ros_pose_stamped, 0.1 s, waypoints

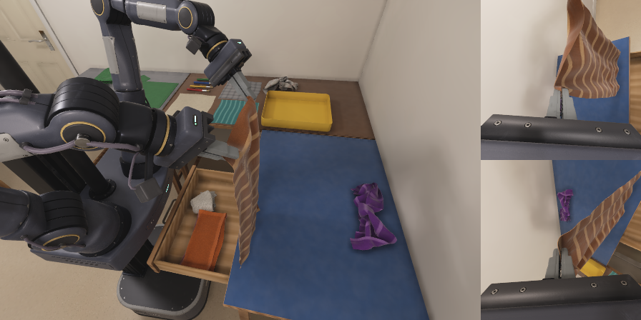R 477 -115 1297, 68 39 -63, -70 6 -72, 2. L 490 82 1297, 61 -48 -63, -70 4 -71, 2. Base. Camera 550 -405 1589, -13 68 -72, 99 14 -5
right_pose: {position: {x: 0.4770, y: -0.1154, z: 1.2968}, orientation: {x: -0.674, y: 0.599, z: -0.136, w: 0.411}}
right_gripper: {position: 0.0018}
left_pose: {position: {x: 0.4903, y: 0.0819, z: 1.2967}, orientation: {x: -0.551, y: 0.715, z: -0.417, w: 0.106}}
left_gripper: {position: 0.0018}
base: {forward: 0.0000, left: 0.0000, turn_left: 0.000}

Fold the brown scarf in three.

right_pose: {position: {x: 0.4766, y: -0.1151, z: 1.2969}, orientation: {x: -0.674, y: 0.599, z: -0.137, w: 0.411}}
right_gripper: {position: 0.0000}
left_pose: {position: {x: 0.4902, y: 0.0818, z: 1.2967}, orientation: {x: -0.551, y: 0.715, z: -0.417, w: 0.107}}
left_gripper: {position: 0.0040}
